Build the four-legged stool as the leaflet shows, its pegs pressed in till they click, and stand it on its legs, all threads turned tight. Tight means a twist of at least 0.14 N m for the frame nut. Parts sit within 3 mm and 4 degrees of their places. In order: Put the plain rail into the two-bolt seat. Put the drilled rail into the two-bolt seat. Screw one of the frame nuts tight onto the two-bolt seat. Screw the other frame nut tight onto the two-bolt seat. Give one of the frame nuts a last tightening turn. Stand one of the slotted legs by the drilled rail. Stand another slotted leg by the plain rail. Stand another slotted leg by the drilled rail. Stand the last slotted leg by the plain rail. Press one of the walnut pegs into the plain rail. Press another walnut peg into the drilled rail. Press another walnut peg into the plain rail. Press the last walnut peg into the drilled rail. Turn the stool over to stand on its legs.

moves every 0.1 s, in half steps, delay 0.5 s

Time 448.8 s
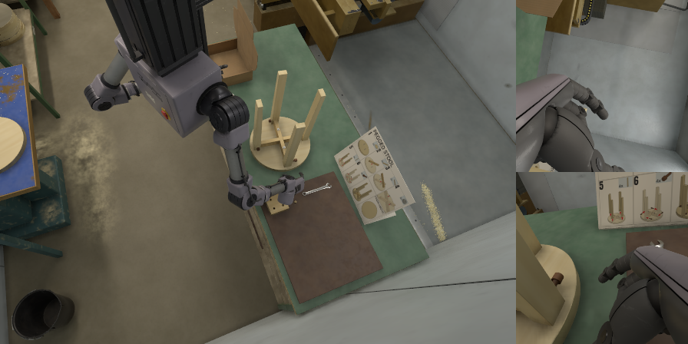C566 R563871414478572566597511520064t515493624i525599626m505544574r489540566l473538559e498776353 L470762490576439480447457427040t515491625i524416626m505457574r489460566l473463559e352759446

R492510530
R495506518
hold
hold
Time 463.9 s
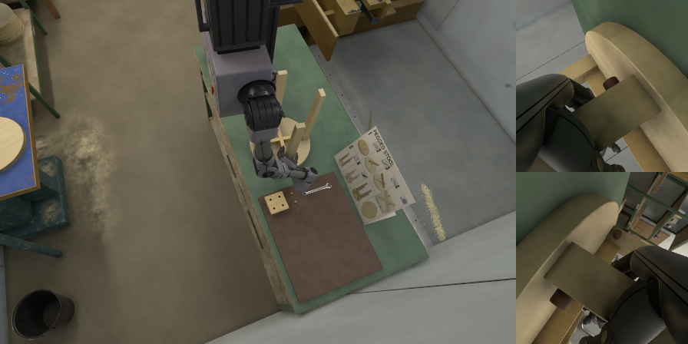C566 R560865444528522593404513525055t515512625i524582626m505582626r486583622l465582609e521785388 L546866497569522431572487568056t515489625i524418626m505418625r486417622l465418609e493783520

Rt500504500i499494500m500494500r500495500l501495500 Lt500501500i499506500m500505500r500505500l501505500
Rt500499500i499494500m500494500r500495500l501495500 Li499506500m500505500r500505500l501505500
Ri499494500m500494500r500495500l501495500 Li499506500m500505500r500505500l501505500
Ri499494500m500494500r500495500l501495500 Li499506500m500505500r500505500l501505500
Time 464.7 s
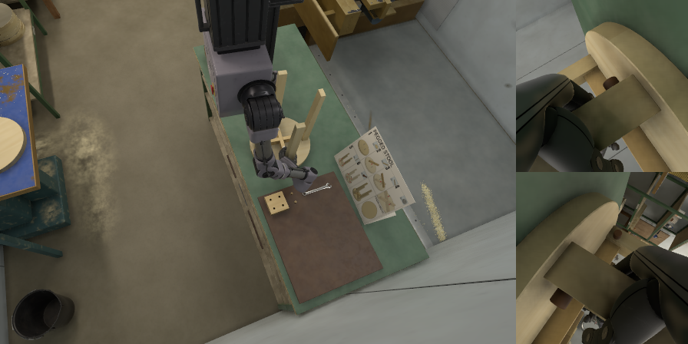C566 R560865444527522593404513525034t515519625i522568626m505568626r487570622l467569609e521785388 L546866497569522431572487568037t515484625i522432626m505431625r487430622l467432609e493783520

Rm500494500r500495500l501495500 Li500500499m500506500r500505500l501505500
Rm500494500r500495500l501495500 Lm500506500r500505500
Rt500504499i500498499m500499499r501494500l501495500 Lm500506500r500506500l501505500
Rt501518497i499491497m500497498r501494500 Lm500506500r500506500l501505500
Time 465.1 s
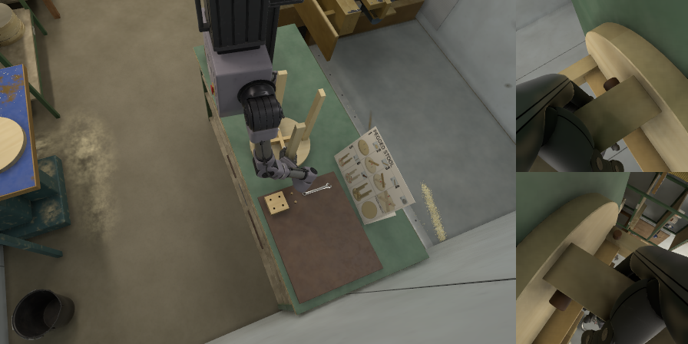C566 R560865444528522593404513525029t515518625i522562626m505561626r488564622l469563609e521785388 L546866497569522431572487568032t515485625i522438626m505437626r488436622l469438609e493783520

Rt502531491i499484494m500495496 Lt501481497i499507498m500503498r500504500l500501500
Rt503537486i498481492m500492495l500497499 Lt502467492i499514495m500504496l500502499
Rt502527490l500494498 Lt503459486i499518493m500506495
Rt501518494i499485495m500497499l500493498 Lt502471490i499518493l500505499
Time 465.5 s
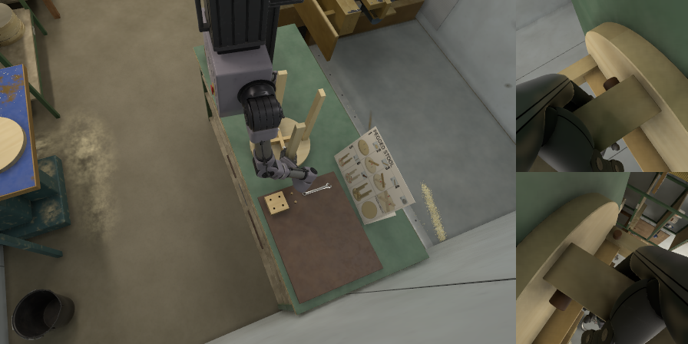C566 R560865444528522593404513525026t515518625i522563626m505553626r488558622l470557609e521785388 L546866497569522431572487568029t515485625i522437625m505445626r488442622l470443609e493783520

Rt500516496i499487496l500495499 Lt501479493l500504499
Rt500517495l499497499 Lt500483495
Ri499485495l499497499 Li499516494l500505499
Rl499497499
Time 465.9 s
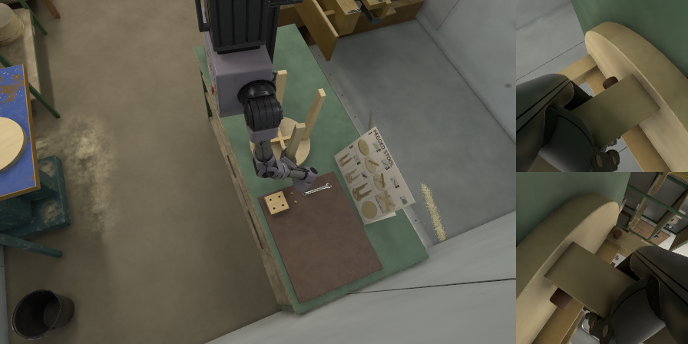C566 R560865444528522593404513525000t517538619i521556622m505547621r489553622l470556609e521785388 L547866497569522431572487568009t516470622i522441624m505451623r489447622l470445609e493783520

Rl499498499
Ri499484494l499498500
R497500500t500518494l499498500 L496500501500496503500
R496500499l499499500
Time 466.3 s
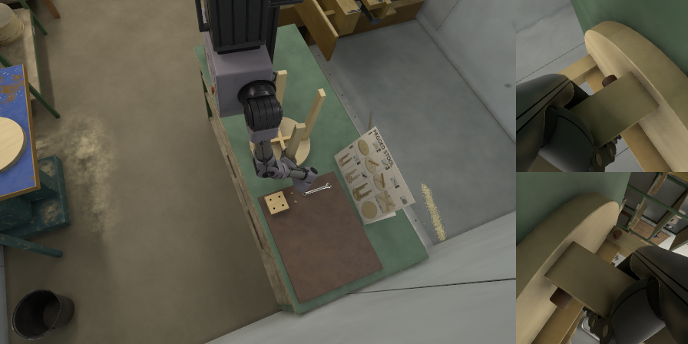C566 R560865444528522594404513525000t517536620i521557623m505546621r489553622l470555608e521785388 L547866497568522430573487567002t517465620i521442623m505455620r489447622l470445609e494783520

Ri499485495l499497499
Rt500517494i499486495l499497499
Rl499497499 Lt499482494i499514495m500499500l501505498
Rl499498500
R497496500l499499500 L494498500
R497490500l499498500 L494490500t499483495i499515495l501502499
R497478500t499516495l499497499 L497478500
R501462501l499497499 L503464503
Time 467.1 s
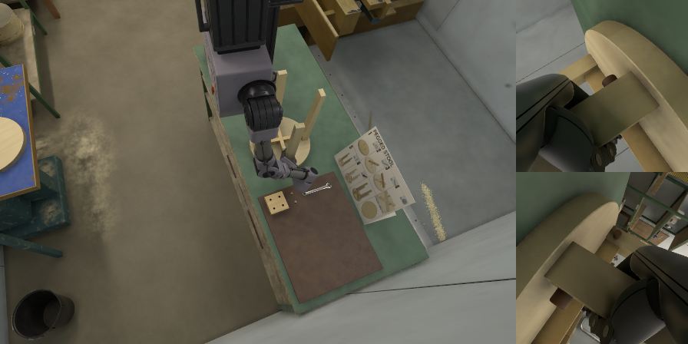C566 R560865444527522594404513525000t516536620i521556623m505546621r489553622l470554608e521785388 L547865497568521430573487567001t517465620i521443623m505455620r489447622l470446609e494783520

R508450503500500492500l499497499 L510450504504498493500
R511436500505500476500t498516495l498499500 L510438504509498478500t497484495l501501500
R510434499506502466500l498499500 L510434502510496468500
R510442499506502463500l498499500 L510440502510496465500
R511446500508502462500t498516495l498498500 L513444502509498463500
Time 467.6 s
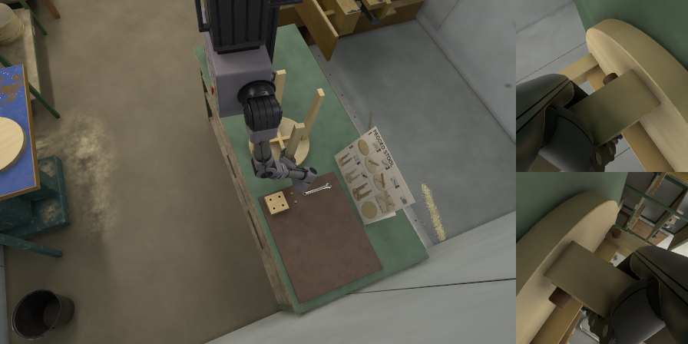C566 R559864444527522594404512525000t517537620i521556623m505546621r489553622l470555608e518785387 L545864496568522430573488567000t517464620i521443623m505454620r489447622l471446608e490783520

R513448502508502462500l498498500 L514448503512498463500
R513452502506502463500l499498499 L513452502510498465500
R511456500506502463500t498515495l499497499 L511456500510496465500t498486495i499514495l501503499
R511458500508502462500t498516495l499497499 L511458500510496465500
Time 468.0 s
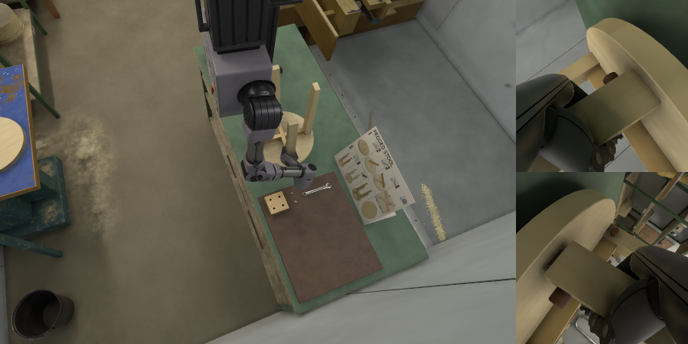C566 R560851444529513595407526525000t517536620i521556623m505546621r489553622l470555608e507785383 L547852496571514431570474567000t516464620i521443623m505454620r489447622l470445608e475783520

R511460500508502465500t498515495i499486495l498498500 L511458500510498465500
R510462502508502465500i499487496l498498500 L511460500510498465500
R510460502506502463500m500499499l498498500 L513460502510496465500
R510460502506502463500i499485495l498497499 L510460502510496465500t498488496l501503499
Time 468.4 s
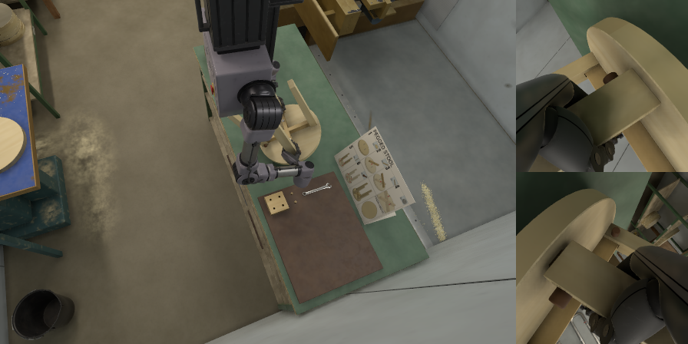C566 R562840444531497595418549528000t516537620i521557623m505546621r489553622l470555608e499784379 L549841496573497431559451564000t516463620i521443623m505454620r489447622l470444608e466781521

R510460502508502465500t498514496l498497499 L511460500512498466500
R510460502508502465500i499484494l498497499 L510460499510498468500
R510460502508502465500i499486496l498499500 L510458499509496466500t498488497l501502500
R510460502508502465500m500498499l498499500 L508458500509498466500
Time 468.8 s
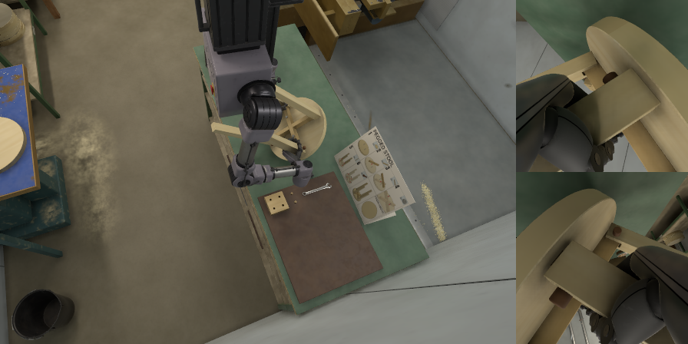C566 R564832444528481594434568533000t516537620i521557623m505546621r489553622l470556608e495782376 L551832496570481431541432560000t516463620i521443622m505454621r489447622l470445608e460779523

R507460502508502465500l498498500 L508460500510498465500
R507460502508502465500i499485495l498498500 L510460499510498465500
R507460502508502465500l498498500 L509458497509498466500
R510460502508502465500t500513496m500498498l498497500 L510458499509498466500t500487496l502505499
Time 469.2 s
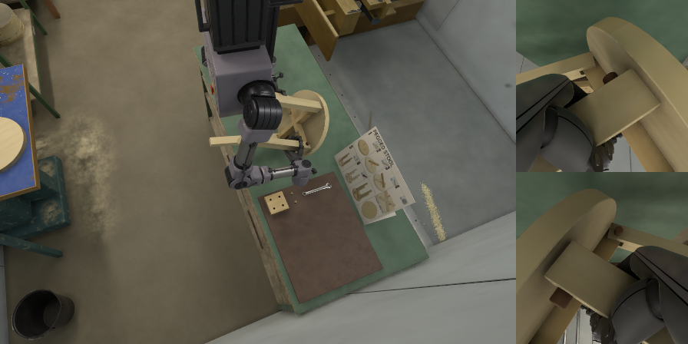C566 R565823444521467592456581539000t515537620i521558623m505546620r489553622l470556607e493781373 L552823496563468429520419555000t515463620i521443622m505454621r489447622l470445607e457777524

R507460502508502465500m500497498r500501500l498496499 L508460500509498466500
R507458502509502463500m500498498r500500499l498497499 L507458499508498465500
R507460502509500463500l498497499 L506460497509498463500
R507460502508500462500r500499500l497498500 L507460499510498465500
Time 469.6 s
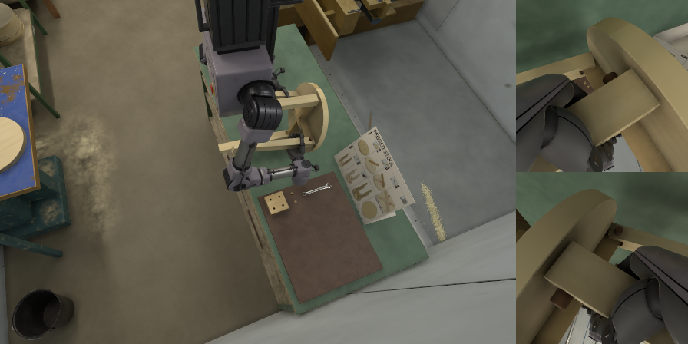C566 R566815444511456589480587545000t514537620i522559624m505546620r489553622l470557608e491780370 L553815496552456426495413549000t514463620i521443623m505454621r489447622l470443608e454776526

R507460502508502462500m500497498l497499500 L507458499509500466500
R506458500509502463500l497498500 L507458499508500465500
R506460500509500463500l497498500 L507460499508500465500t500488497m500501500
R507462502509500463500r500501500l497498500 L507460499509500463500
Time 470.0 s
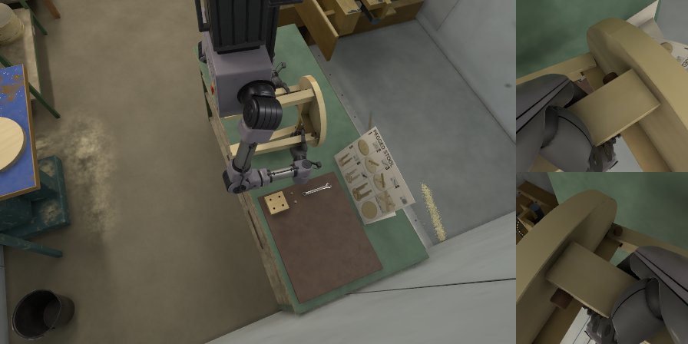C566 R567807443498449586505586552000t514537620i522559623m505545620r489553622l470557607e491779368 L554807496539449424471414543000t514463620i521443623m505453621r489447622l470443608e453774528

R507460502509500463500t501513496r500497498l497497500 L507460499510500465500
R506460500509500461500r500496498l497497500 L507460499509500463500
R506460500509500461500t502512497l497497500 L506460497509500463500t501487496i499516494
R506460500509500461500t502513497m500496498r500499500l497497499 L506460497510500462500
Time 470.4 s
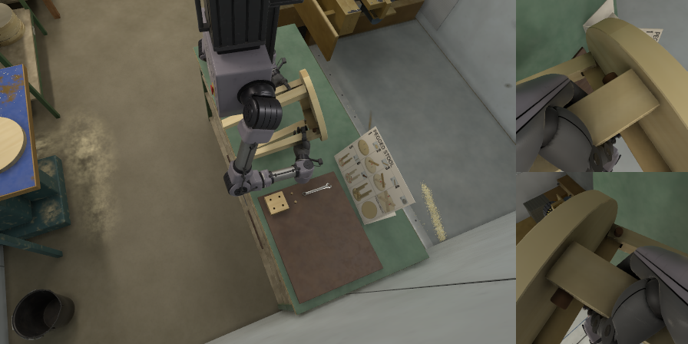C566 R567799443483445582528577557000t514538620i522559623m505545620r489553622l470558607e493779365 L554799495524445420447423536000t514463620i521443623m505453621r489447622l470443608e453774530

R506462500509500461500i499484495l497496499 L504460499510500462500
R506466500509500461500t502514496l497497499 L507466499509500463500
R506474500508500462500l497498500 L507472499509502463500i499514495m500501499l501505498
R506482500508498462500i499485495l496498500 L504482499510502462500t502488497i499513496
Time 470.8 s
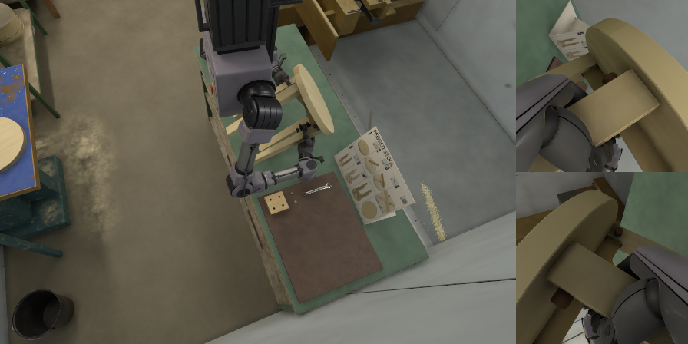C566 R567792442468446578547562562000t514537620i522559623m505545620r489551620l470558608e495779363 L554792495509447416428438532000t514464621i521443623m505454621r489447622l470444608e455774532

R506490500509498461500i499484495r500499499l496499500 L504490499510500462500
R506498500509500461500i499483494l496498500 L504500499510500465500l500502500
R506508500508500462500i499485495l496498500 L506508497510502465500
R506518500508498462500t503514496m500497497l496498500 L507518499512502463500
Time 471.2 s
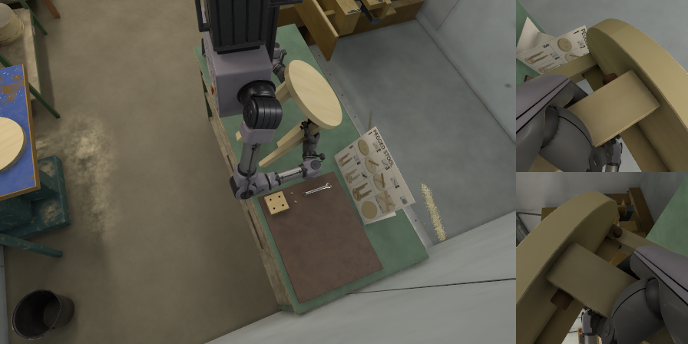C566 R568785442454452574563541566000t514537621i522559624m505544619r489550620l470557607e499779362 L554785494495452412413459527000t514464620i521444622m505454621r489447622l470444608e457774534

R507526499509498461500i499484494l496498500 L506526500510502462500
R506522500506500469500l496498500 L504522499510502470500
R503508500503500483500i499485495m500497498l496498500 L504508499t505479491l499496501
Rt504522491m500502503l499504502
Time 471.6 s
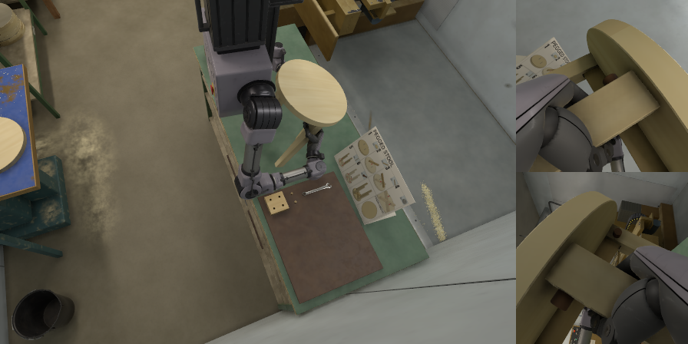C566 R568785442441462571571517568000t514537621i522558624m505544619r489549620l470557607e504780363 L555785494483462409405483525000t514464620i521443623m505454620r489447622l470445607e462776533

hold
Rt504521491m500501501l499502501 L501494501501500499500t504483494l500501500
Rt504519493m500498499l500497500
hold
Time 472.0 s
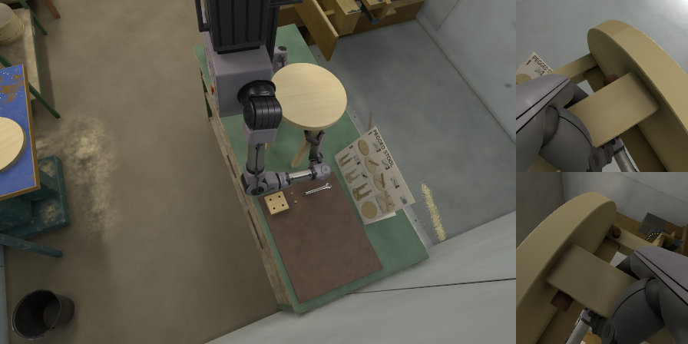C566 R569791441433473569573494568000t514536621i521556622m505544618r489549619l470557607e509782367 L555791493475473407403506525001t513465621i521444622m505454620r489447622l470444607e469779530

hold
hold
hold
hold
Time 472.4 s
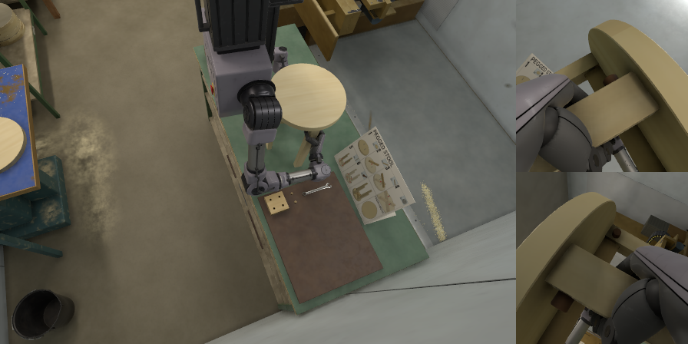C566 R568791441433473569573493568000t514538619i521557623m505546621r489549619l469562609e510782368 L555791493475473407403507524000t514463619i521444622m505454620r489447622l469440609e470779529

Rt503519493m500498499r500500501l501497499
hold
hold
hold
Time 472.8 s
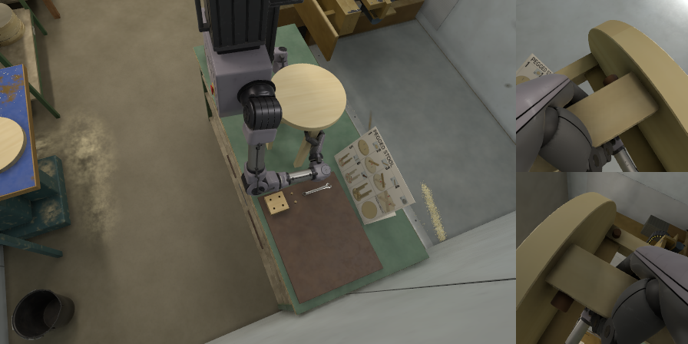C566 R568791441433473569573493568000t515538620i521557623m505545621r489549619l469561609e510782368 L555791493475473407403507524000t514463619i521444622m505454620r489447622l469440608e470779529

hold
Lt503483494l502502500
Rt503518493m500497498l501499500 Ll502502500
Ll502502500
